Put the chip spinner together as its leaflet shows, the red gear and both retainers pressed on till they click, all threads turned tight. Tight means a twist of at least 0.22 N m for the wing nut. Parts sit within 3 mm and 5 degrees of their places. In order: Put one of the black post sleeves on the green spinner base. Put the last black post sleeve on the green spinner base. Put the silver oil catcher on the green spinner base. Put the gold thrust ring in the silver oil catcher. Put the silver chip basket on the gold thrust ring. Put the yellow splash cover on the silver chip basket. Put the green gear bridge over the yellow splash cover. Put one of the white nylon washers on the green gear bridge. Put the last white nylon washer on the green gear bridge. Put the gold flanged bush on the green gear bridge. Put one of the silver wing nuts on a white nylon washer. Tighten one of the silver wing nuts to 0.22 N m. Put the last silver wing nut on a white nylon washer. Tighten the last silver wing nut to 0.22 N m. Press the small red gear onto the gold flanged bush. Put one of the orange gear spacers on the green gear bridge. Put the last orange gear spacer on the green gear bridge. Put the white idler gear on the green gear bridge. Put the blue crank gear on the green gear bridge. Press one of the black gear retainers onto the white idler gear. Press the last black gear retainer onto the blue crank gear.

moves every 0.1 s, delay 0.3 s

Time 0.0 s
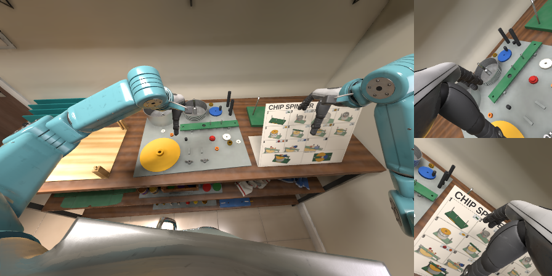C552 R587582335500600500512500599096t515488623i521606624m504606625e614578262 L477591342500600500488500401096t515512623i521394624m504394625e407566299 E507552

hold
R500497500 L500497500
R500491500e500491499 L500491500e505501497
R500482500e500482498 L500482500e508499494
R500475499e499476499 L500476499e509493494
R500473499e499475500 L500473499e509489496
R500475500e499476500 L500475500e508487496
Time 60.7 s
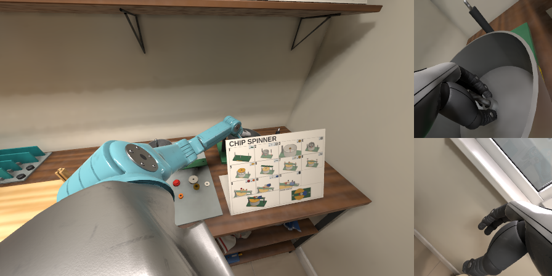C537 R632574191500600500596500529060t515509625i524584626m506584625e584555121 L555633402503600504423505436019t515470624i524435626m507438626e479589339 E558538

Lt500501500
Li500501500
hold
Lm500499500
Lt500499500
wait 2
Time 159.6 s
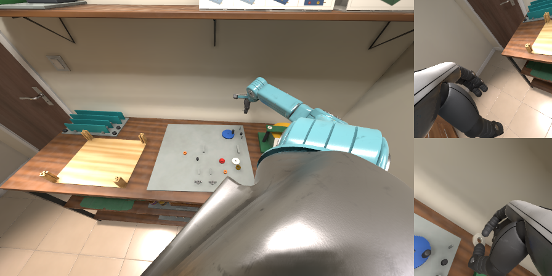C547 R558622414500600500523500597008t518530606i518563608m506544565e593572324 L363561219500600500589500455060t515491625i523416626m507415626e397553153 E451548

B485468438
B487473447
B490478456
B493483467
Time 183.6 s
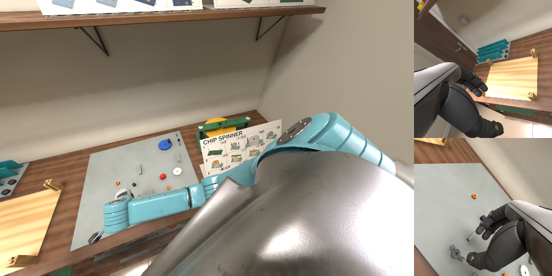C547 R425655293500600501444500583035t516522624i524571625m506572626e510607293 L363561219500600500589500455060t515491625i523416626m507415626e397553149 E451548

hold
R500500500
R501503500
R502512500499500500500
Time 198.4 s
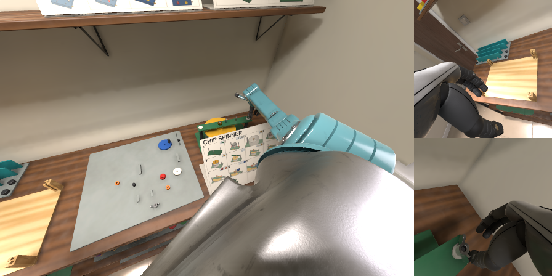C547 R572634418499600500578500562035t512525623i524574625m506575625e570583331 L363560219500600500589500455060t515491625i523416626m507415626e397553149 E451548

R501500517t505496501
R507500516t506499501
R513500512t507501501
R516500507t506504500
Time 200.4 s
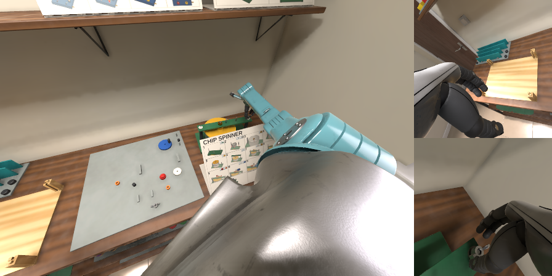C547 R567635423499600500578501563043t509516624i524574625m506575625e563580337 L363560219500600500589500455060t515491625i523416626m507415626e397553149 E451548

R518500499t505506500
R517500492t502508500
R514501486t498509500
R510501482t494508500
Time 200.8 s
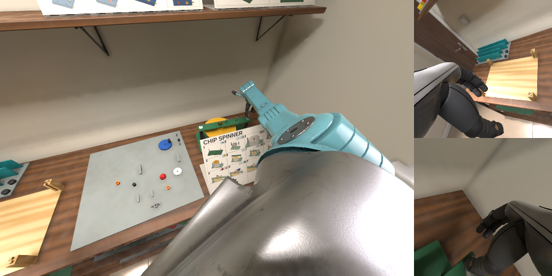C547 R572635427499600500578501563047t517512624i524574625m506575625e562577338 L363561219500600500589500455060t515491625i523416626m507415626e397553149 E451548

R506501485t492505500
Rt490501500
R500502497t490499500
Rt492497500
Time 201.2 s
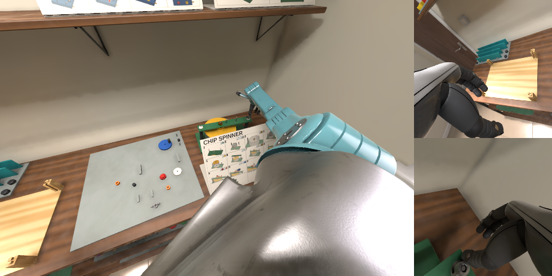C547 R577635422499600501578500562037t522523624i524574625m506575625e570580333 L363561219500600500589500455060t515491625i523416626m507415626e397553149 E451548

Rt494495500
Rt496494500
Rt498494500
Rt499494500
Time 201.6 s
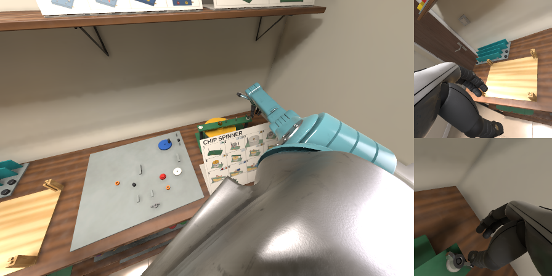C547 R577635421499600500578501562035t513525624i524574625m506575625e570580333 L363561219500600500589500455060t515491625i523416626m507415626e397553149 E451548

R497500496t500494500
R493500490t501495500
R488500489t502495500
R483501493t502496500
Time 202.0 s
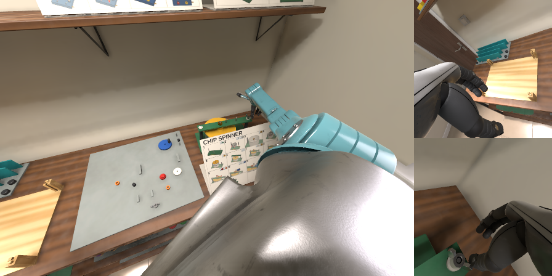C547 R577635421499600500578501562039t511521624i524574625m506575625e571580333 L363560219500600500589500455060t515491625i523416626m507415626e397553149 E451548

R482500500t503497500
R483500507t504498500
R488500512t505499501
R493500515t505500501
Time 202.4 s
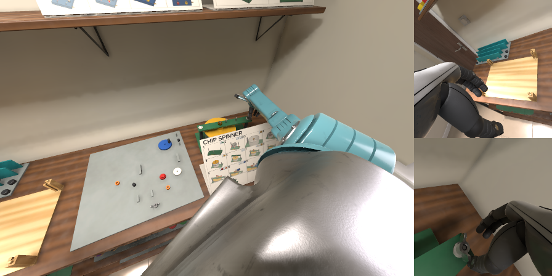C547 R571635418499600500578501563042t512517624i524574625m506575625e570582331 L363560219500600500589500455060t515491625i523416626m507415626e397553149 E451548

R498499515t504502501
R502500514t504503500
R506500511t504505500
R508500507t504506500
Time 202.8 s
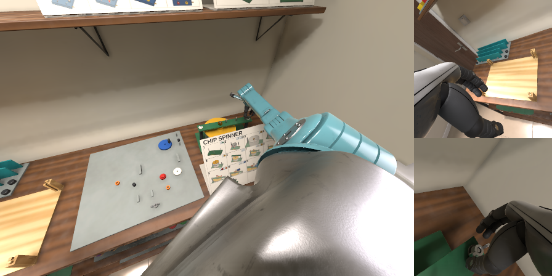C547 R567635422499600500578501562045t514515625i524574625m506575625e564580336 L363560219500600500589500455060t515491625i523416626m507415626e397553149 E451548

R508499505t504508500
R508500504t504510499
Rt503512499
R504500502t502514499
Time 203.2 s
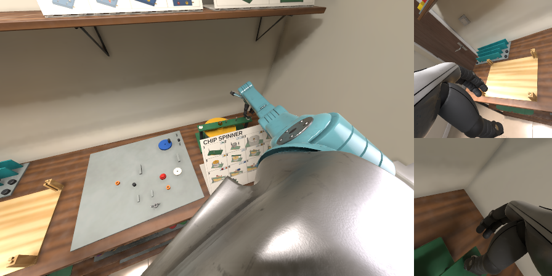C547 R569635426499600499578501563048t515512625i524574625m506575625e561578338 L363561219500600500589500455060t515491625i523416626m507415626e397553149 E451548

Rt501516498
Rt501517498
Rt501519498
Rt501519497
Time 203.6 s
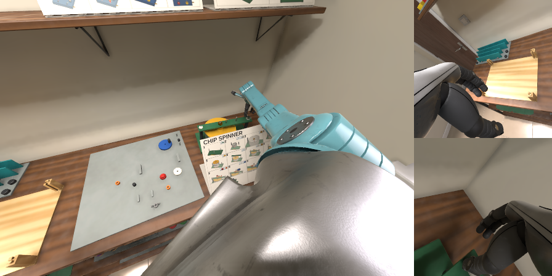C547 R570635427499600500578501563048t516511625i524574625m506575625e561578339 L363561219500600500589500455060t515491625i523416626m507415626e397553149 E451548

Rt501516498i500504500m500503500
R503500501t501512498i500507500m500506500
R500499500
R498499499m500504500
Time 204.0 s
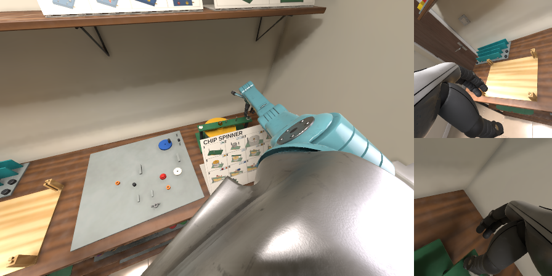C547 R570635427499600500578501563046t516514625i524574625m506575625e561578339 L363561219500600500589500455060t515491625i523416626m507415626e397553149 E451548

R497499498t501509499
R498499498
Rt501505499
Rt500502500
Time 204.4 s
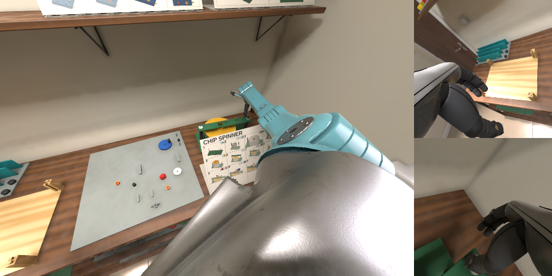C547 R568635426499600500578501563049t516517624i524581625m506581625e561579338 L363561219500600500589500455060t515491625i523416626m507415626e397553149 E451548

Rt500500499
Rt500499500
R500496500t500498500
R500484500500499500500t499497501
R495472499500497500500t499500501i500496500m500496500
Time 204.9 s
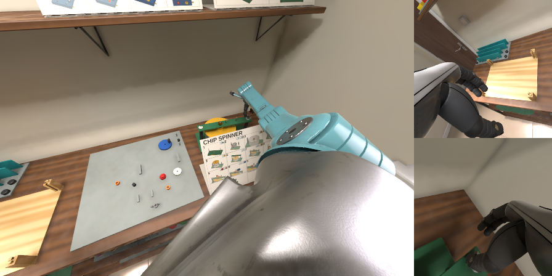C547 R568635425499600500578501562047t516519624i524581625m506581625e561579337 L363560219500600500589500455060t515491625i523416626m507415626e397553149 E451548

R483467495500494500500t499499500i500495500m500491500
R468471490499491500500i500495500m500495500
R455483486499489500500t500499500i500495500m500495500e503505495
R447495484500488500500i500495500m500497500e497508496
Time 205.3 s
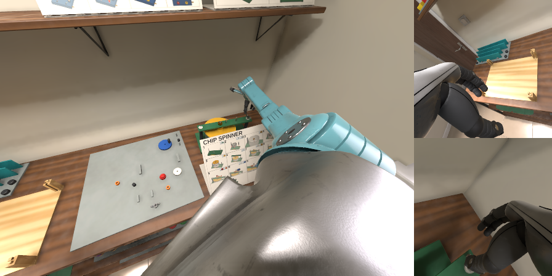C547 R565626425499600500575500566046t515517624i524578625m506578625e565578337 L363560219500600500589500455060t515491625i523416626m507415626e397553149 E451548

R444502483500488500500t500503500i500499500m500499500
R443504483499488500500t500501500i500499500
R444504482499488501500t500505500i500498500m500499500
R445504481499487501500t500502500i500499500m500499500
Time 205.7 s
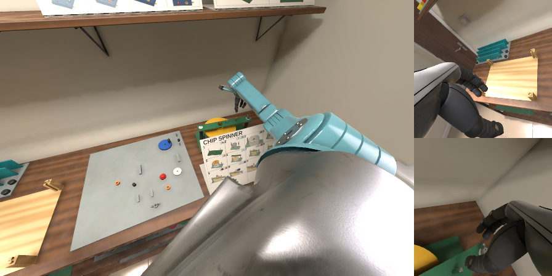C547 R545621418500600501563499577041t515517624i524573625m506573625e564581335 L363561219500600500589500455060t515491625i523416626m507415626e397553149 E451548

R446504479500487500500t500507499i500496499m500496499
R447504476500488500500t500502500i500499500m500499500
R449505472500488500500t500503500i500498500m500499500
R451504469500488501500t500498501i500501501m500501501
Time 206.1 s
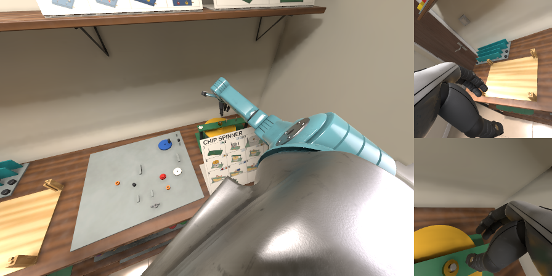C547 R522623410500600500549500587036t515521624i524571625m506572625e557586333 L363561219500600500589500455060t515491625i523416626m507415626e397553149 E451548

R454504465499488501500t500500501i500501500e489510493
R457504462499488500500
R460504460500488500500t500501500
R462504457500488500500
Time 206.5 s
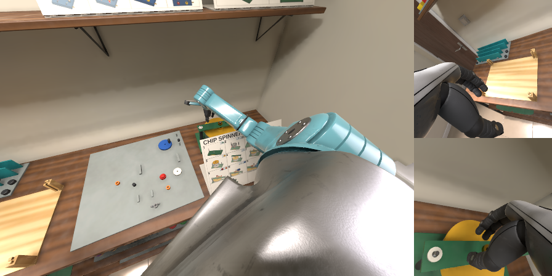C547 R501625398500600500533500594035t515522625i524571626m506572625e551591330 L363561219500600500589500455060t515491625i523416626m507415626e397553149 E451548

R464504454499488500500
R466504453499488500500
R468504452500488500500e491510489
R470503451500488500500e492509489
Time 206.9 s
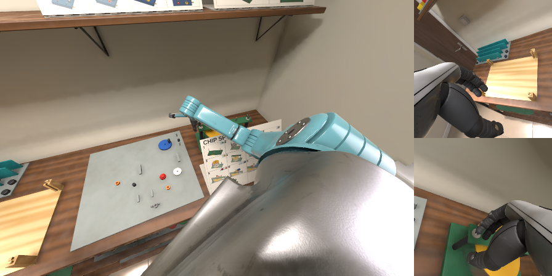C547 R485626380500600500516500599034t515523625i524571625m506572625e546596326 L363561219500600500589500455060t515491625i523416626m507415626e397553149 E451548

R472503449499488500500e490510488
R474503448499488500500e489510486
R475503448499488500500e488510485
R475503448500488500500e487509485
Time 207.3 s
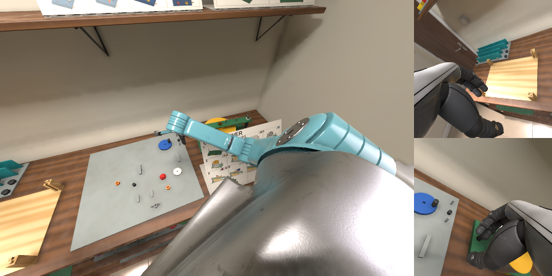C547 R472627359500600500498500600034t515523625i524571625m506572625e542600321 L363561219500600500589500455060t515491625i523416626m507415626e397553149 E451548

R476503447500488500500e485509485
R475503447499487500500
R475503448499487500500
R476505448500488500500
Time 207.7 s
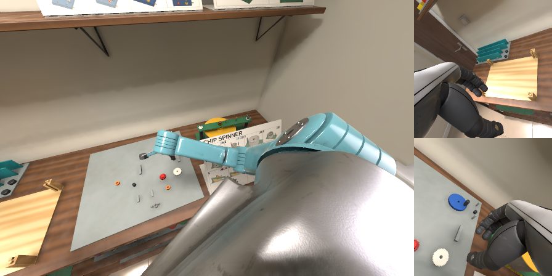C547 R462629337500600501481499598034t515523625i524571625m506572625e536604315 L363561219500600500589500455060t515491625i523416626m507415626e397553149 E451548

R476510449500488500500
R476519453499488500500
R479531460499488500500e493505485
R483540469500488501500e499504489
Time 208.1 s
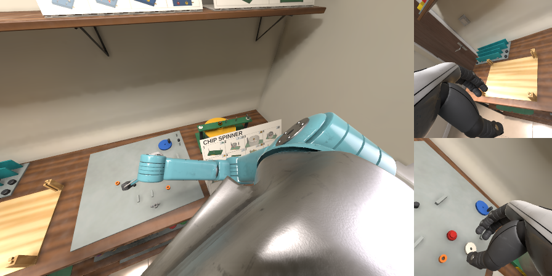C547 R452631315500600501464500593034t515523625i524571625m506572625e528608307 L363561219500600500589500455060t515491625i523416626m507415626e397553149 E451548

R487545480500489501500e504504493
R491544488499491500500
R495536494499495500500
R497526497
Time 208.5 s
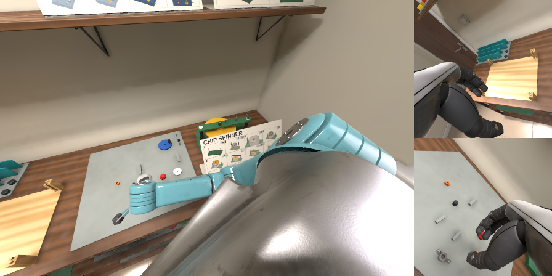C547 R444646302500600501448499586034t515523625i524571625m506572625e527609301 L363561219500600500589500455060t515491625i523416626m507415626e397553149 E451548

R498514498
hold
hold
hold
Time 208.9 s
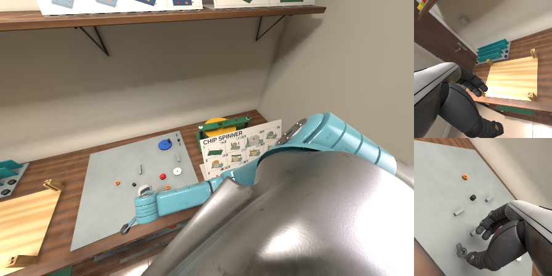C547 R442657300501600500445500583034t515523625i524571625m506572625e527610299 L363560219500600500589500455060t515491625i523416626m507415626e397553149 E451548

R502510501
R504520501500501501500
R503523501
R501520501
R500516500
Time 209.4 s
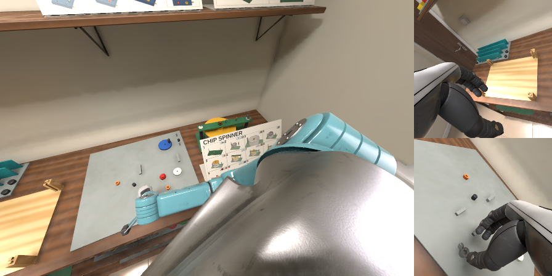C547 R443660300500600500445500583034t515523625i524571625m506572625e528611298 L363560219500600500589500455060t515491625i523416626m507415626e397553149 E451548

R500512500
R500508500
R500506500
hold
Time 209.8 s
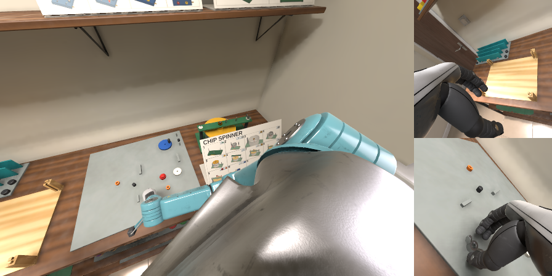C547 R443668300499600500445500584034t515523625i524571625m506572625e528611297 L363561219500600500589500455060t515491625i523416626m507415626e397553149 E451548

hold
Rt500503500i500498500m500497500
Rt500505500i500495500m500495500
Rt500506500m500495500
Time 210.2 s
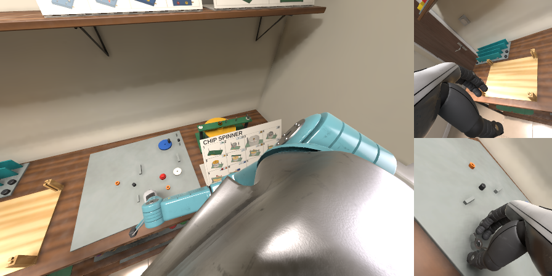C547 R443670300499600500445500584034t515523625i524571625m506572625e528611296 L363560219500600500589500455060t515491625i523416626m507415626e397553149 E451548

Rt500506500i500495500m500495500
Rt500506500i500495500m500495500
Rt500506500i500495500m500494500
Rt500506500i500495500m500494500
Rt500507500i500495500m500494500
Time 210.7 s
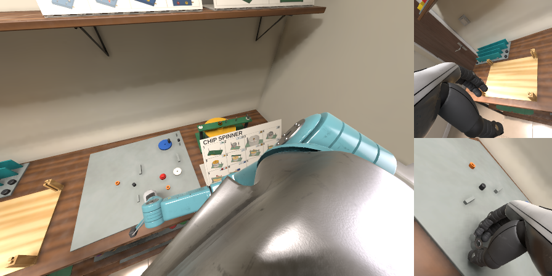C547 R443670300499600500445500584024t515527625i524566625m506566626e528611296 L363560219500600500589500455060t515491625i523416626m507415626e397553149 E451548

Rt500507499i500495500m500494500
Rt500508499i500495500m500494500
Rt501506498i499498499m500498499
Rt501512496i499497498m500496497
